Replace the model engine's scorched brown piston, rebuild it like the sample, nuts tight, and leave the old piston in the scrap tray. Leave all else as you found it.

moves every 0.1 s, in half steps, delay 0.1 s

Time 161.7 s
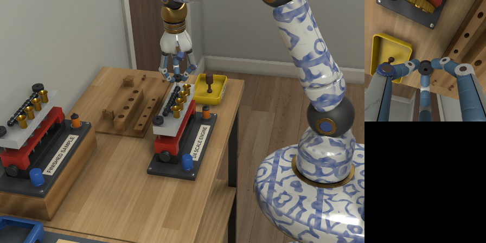C536 R491696569499600500404499528023t500481646i518510646m483509646e552611519

R501448473499390497500
R500452470498392499500
R500456466498392499500
R501462460500392500500
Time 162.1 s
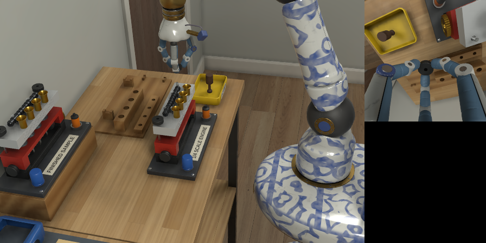C536 R491684563500600500414500450023t500481646i518510646m483509646e558609517

R501468455500392500500
R501472451500394500500
R501478444500394500500
R501484439500396500500
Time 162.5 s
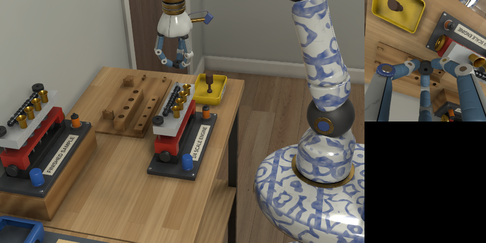C536 R492677554499600500476500403023t500481646i518510646m483509646e563607514

R499490447499414497500
R500496462499440497500
R501500478498466499500
R500500491499486502500
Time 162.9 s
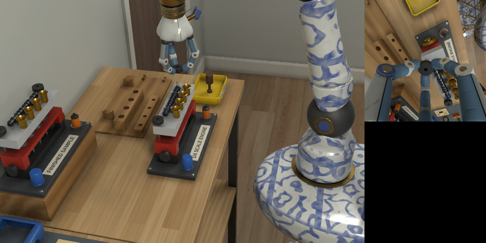C536 R492675543500600500538500407023t500481646i518510646m483509646e566605510

hold
hold
hold
R498516499500500500500
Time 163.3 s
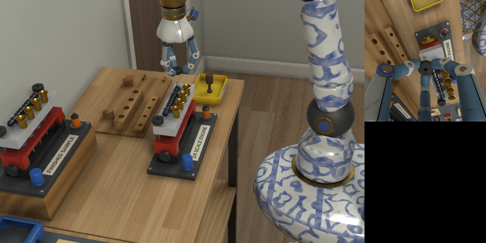C536 R492675542500600500544500410023t500481646i518510646m483509646e567605510

R494530499500498500500
R494532499
R498524499
R500520500
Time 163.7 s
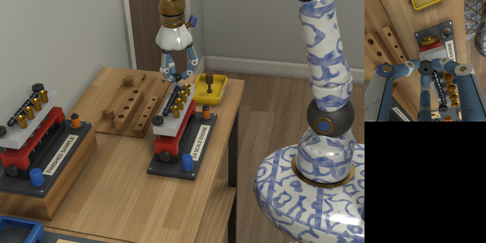C536 R491680541500600500544500410023t500481646i518510646m483509646e566606510

R500516500500506500500
R499510502500536500500
R500504500500568500500
R500502500500582500500
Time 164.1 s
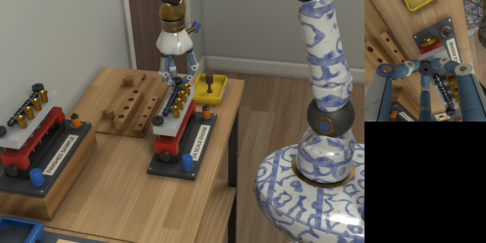C536 R491683542500600500527500404023t500481646i518509646m484510646e565606511

R500502500500580500500
R500502500500552500500
R500502500500520500500
hold
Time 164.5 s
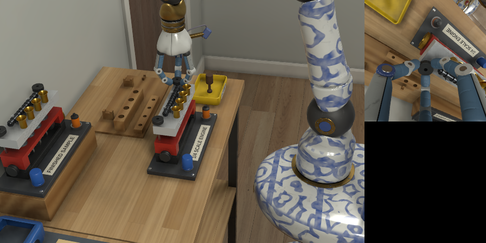C536 R491683542500600500483500402023t500481646i518509646m484510646e565606510

Rt500507497m507495497
Rt500505498i493497498m505496498
Rt500502499i498499499m502499499
Rt500499500i501500500m499500500
Rt500499500i501501500m499501500
Rt500498500i501501500m498501500
Rt500498500i502501500m498501500
Rt500497500i502501500m498501500
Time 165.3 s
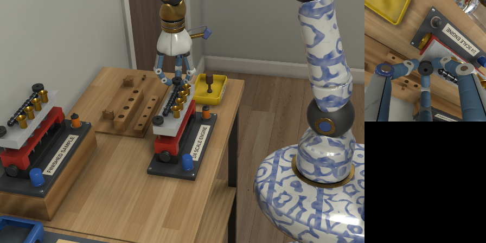C536 R491683542500600500482500402027t500479646i520510646m482511646e565606510

Rt500497500i502501500m498501500
R500498500i501501500m498501500
R500492500500496500500t500498500m498501500
R501486498500492500500i500501501m498501501
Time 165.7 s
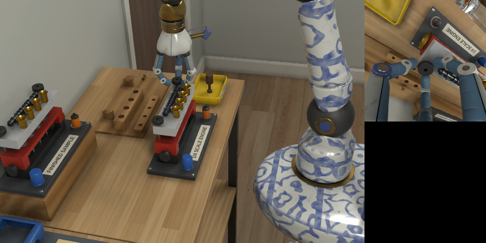C536 R491683542500600500482500402032t500476646i522511646m480512646e565606510

R503480499500492500500i500501501
R502478501500488500500t500502500i498500500m501499500
R500486500500466500500t500508500i493497500m507496500
R500494500500442500500t500504500i497499499m503498499
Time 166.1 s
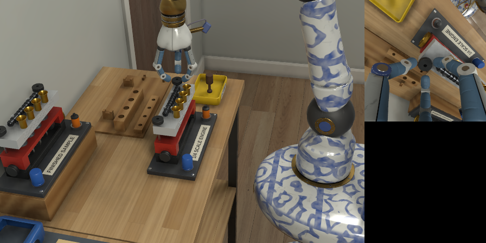C536 R492679542500600500492500400032t500476646i521512646m479512647e566605510

R500498500500432500500t500505498i492495497m508495497
R500500500500430500500t500501500i499499500m502499500
R500500500501432498500t500503501i498499501m502499501
R500500500501432498500i499499501m501499501
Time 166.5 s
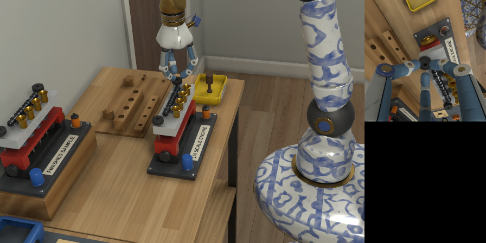C536 R492679541500600500541500409020t500481646i515509646m485509646e566605510

R500500500500430500500t500504501i497498501m503498501
R500502500500436500500t500507497i491495496m509495496
R500510500500458500500t500502500i499500500m501499500
R500518500500494500500i500500501
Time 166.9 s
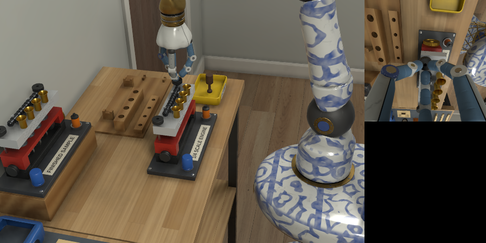C536 R492679541500600500578500438008t500487645i510506645m490506645e566606510

R500514500500548500500
R500510500500594500500i502501502
R499510502498618499500t500499500i503502502m497502502
R499510502497622501500t500498500i503503502
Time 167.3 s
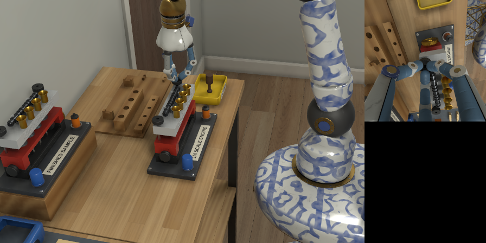C536 R492680541500600500546500411009t500487646i510505645m490506645e566605510

R500510500500624500500i504503503m496503503
R500510500500624500500t500498501
R500510500500624500500i505504504m495503504
R500510500498622499500
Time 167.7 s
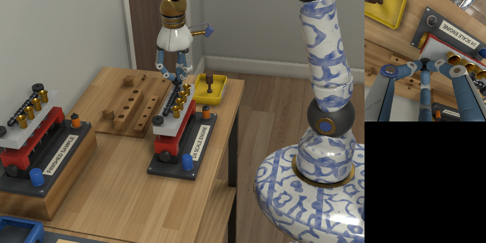C536 R492680542499600500459500409010t500485647i510505645m490506645e566605510

R498512499498622499500i506505503m494503503
R498512499498622499500t500501500i506505504
R500512500499622497500i507506504m493503504
R500512500499622497500m493503504
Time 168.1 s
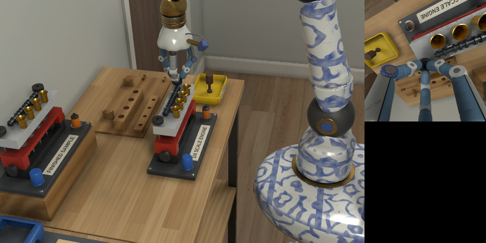C536 R492680541499600500403499475010t500485647i510505645m490507646e566605509

R497512501500622500500i508506504m492503504
R497512501500622500500
R500512500498622499500i509507504m491503504
R500512500498622499500
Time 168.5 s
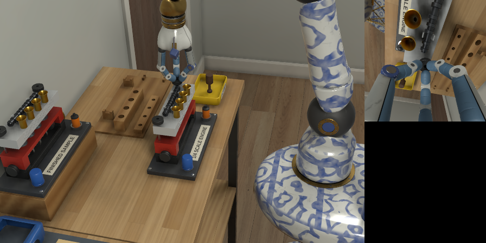C536 R492680541500600500420499560010t500485647i510506646m490507646e565606508

R500512500500622500500m490503504
R499512502500622500500i509507505
R499512502498622499500i509507505m489503505
R499512502498620499500i510507505m488503505
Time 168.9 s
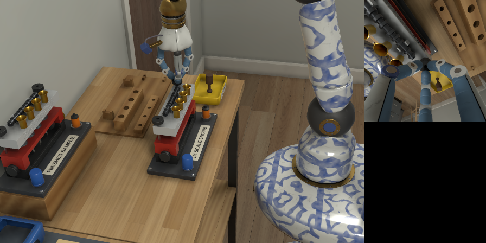C536 R492680541499600500496500600011t500486647i511507646m490507646e565606508

R500512500500622500500
R500512500500624500500m488503505
R502512501498622499500i511507505m487503505
R502512501498624499500
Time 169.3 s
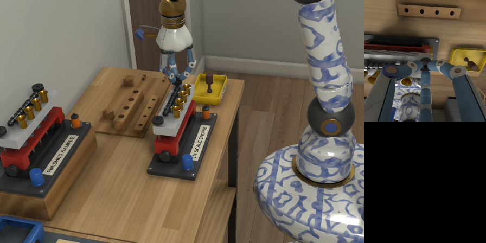C536 R491680541500600500575500566011t500486647i512507646m489507646e565606507

R500514500500622500500
R500514500500614500500m487504505
R500514500498572499500
R500512500498528499500i511508505m487505505
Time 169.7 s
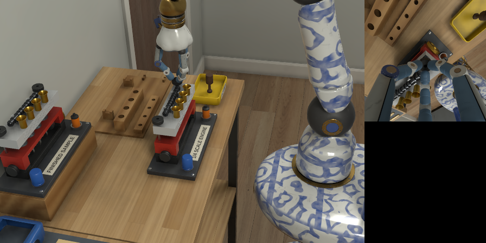C536 R491680542500600500600500490012t500486647i512507646m488506646e564606507

hold
hold
R500502500i512508505
R500494500500492500500m486505505
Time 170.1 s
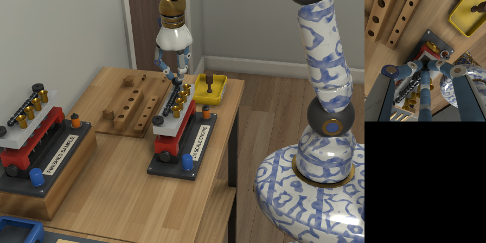C536 R491680542500600500599500485013t500486647i512507647m487507647e564606507

R500492500500452500500i504503501m495502501
R502494501500408500500i494495497m507498497
R500500500500386500500i491494496m510497496
R500500500500380500500i493495497m508497497
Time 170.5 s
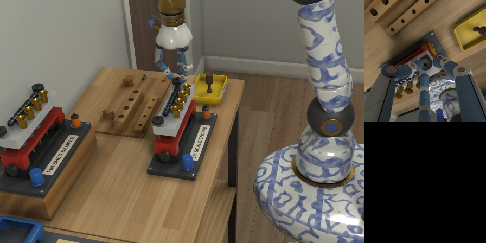C536 R492679542500600500595500530022t500485647i518511649m481510649e564606507

R500498500500380500500
R500500500500382500500m502499499
R500500500500380500500
R500500500500380500500
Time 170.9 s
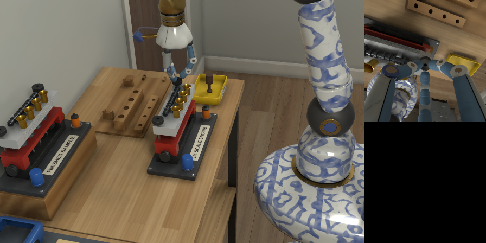C536 R491679542500600500536500593014t500485647i513508647m487507647e565606508

R500500500500380500500
R500500500500380500500
R500500500500382500500
R502500501500382500500
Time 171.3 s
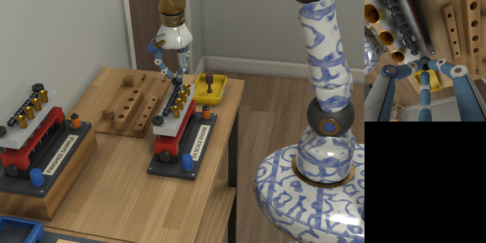C536 R491679541500600500451500587014t500485647i513507647m487507646e565606508

R500500500501378498500
R500500500501380498500
R498500499500382500500
R500500500500382500500
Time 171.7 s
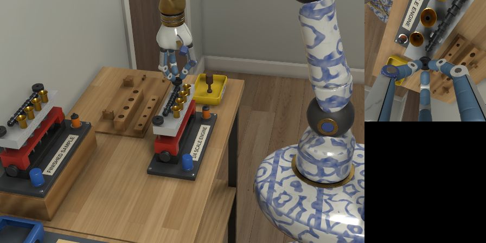C536 R491679541500600500401500515014t500485647i513507647m487507646e565606509

R500500500500380500500
R500500500500380500500
R500500500500380500500
R500500500501382498500
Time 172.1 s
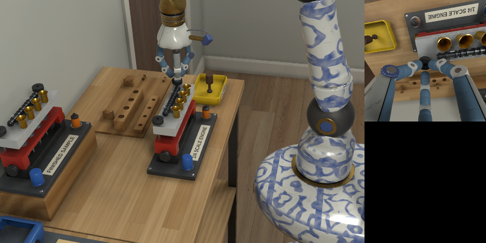C536 R491679541499600500426499433014t500485647i513507647m487507646e566605509

R500500500501380498500
R500500500500380500500
R502500501500382500500
R500500500500380500500
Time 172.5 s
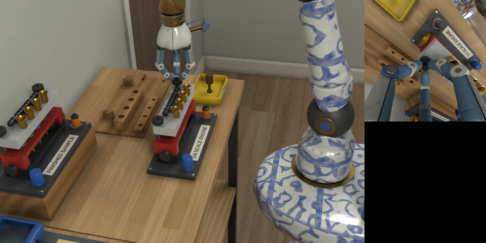C536 R491679541500600500505500400014t500485647i513507647m487507646e566606510

R500500500500380500500
R500500500500388500500
R500510500500430500500
R500518500500482500500
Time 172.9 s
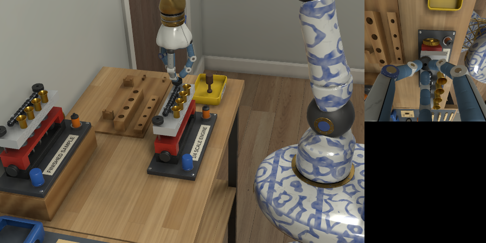C536 R491679541500600500577500436014t500485647i513507647m487507646e566606510

R500514500500546500500
R498512499500594500500m501500500
R497510501500618500500
R497510501500624500500
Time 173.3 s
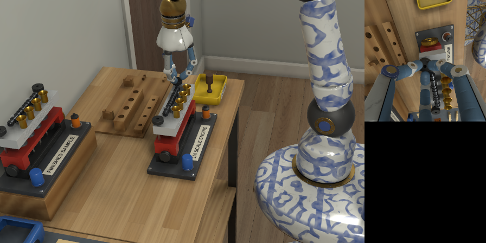C536 R492680541500600500546500411013t500486647i512507645m486508647e566606510

R497510501500622500500i501501502m502499500
R499510502500624500500
R499510502500624500500
R499512502500622500500i501502502
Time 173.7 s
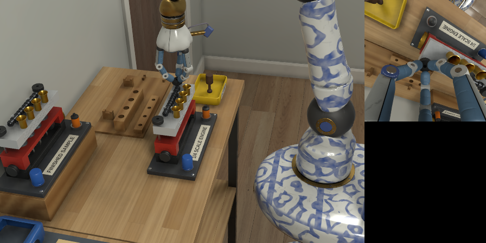C536 R492680541500600500459500409013t500486647i512506646m487508647e565606510

R499512502500622500500m502499499
R499510502500624500500i502502503
R500510500500622500500i502503503
R500512500500622500500t500499499
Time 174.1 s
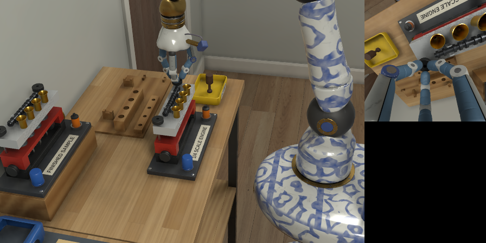C536 R491680541500600500403500475012t500486647i511506646m487508647e565606509

R502512501500622500500i503503503m503499499
R502510501500624500500i504503504
R502510501498624499500t500500501i505504504
R500512500498622499500
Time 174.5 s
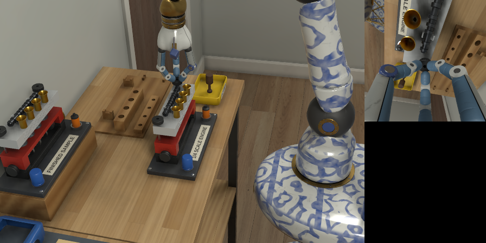C536 R491680541499600500420499559013t500485646i510506646m486508647e565605508

R500512500499622497500m504497498
R500512500499622497500i506504504
R500512500501622498500i507504504
R501512498501622498500
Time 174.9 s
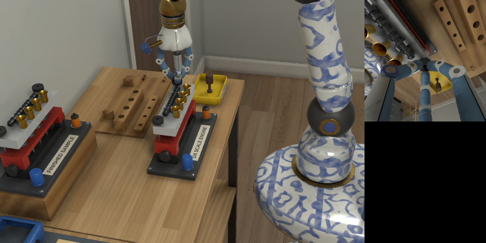C536 R491680542499600500495500600012t500485647i510506646m487508647e565606508

R501512498498622499500
R500512500498622499500i508505504m504497498
R500512500498624499500i508505504
R498512499498622499500i508506504
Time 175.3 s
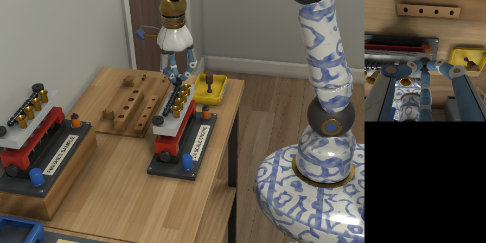C536 R492680542500600501575500567012t500485647i511506646m487508647e565606507

R498512499498622499500i509506504m504497497
R498512499498614499500i509507504
R498512499500572500500
R498510499500530500500i509507505m504496498
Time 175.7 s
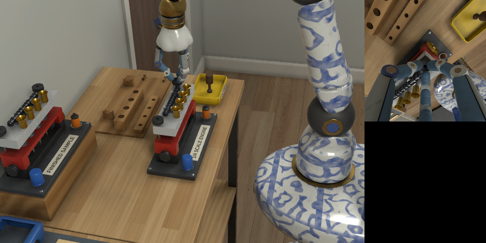C536 R492680542500600500600500491013t500486647i511506645m487508647e564606507

hold
hold
R499500502i509507506
R499492502498494499500m504495498
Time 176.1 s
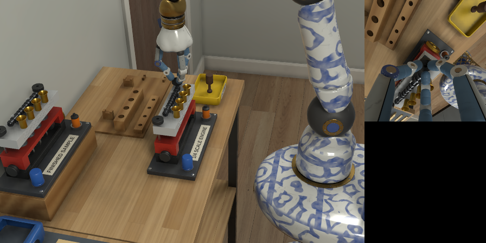C536 R492680541500600501599500485013t500486647i512507646m488508647e564606507

R501492503498452499500i509507505
R500496500500408500500i499499499m499501501
R500498500500386500500i494495496m497503501
R500500500500380500500i493495496m497503502
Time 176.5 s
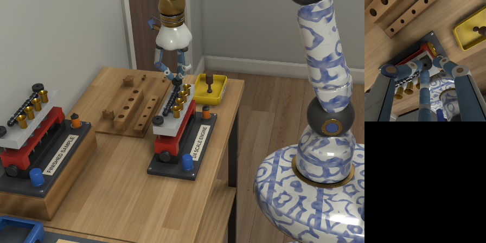C536 R491679542500600500595499530016t500485647i518512650m490505645e564606507

R500500500500378500500m498502501
R500500500500378500500
R500500500498380499500
R500500500498382499500
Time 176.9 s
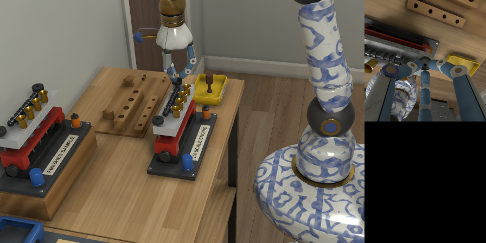C536 R491679542500600500536500593013t500485647i513508647m488507647e565606507

R500500500500380500500
R500500500500380500500
R502500501500380500500
R500500500500382500500
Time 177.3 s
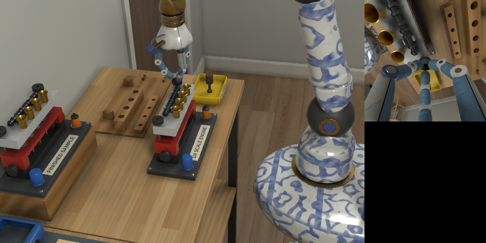C536 R491679541500600500450500587014t500485647i513508647m488507647e565606508

R500500500500380500500
R500500500500382500500
R500500500501382498500
R500498500501380498500
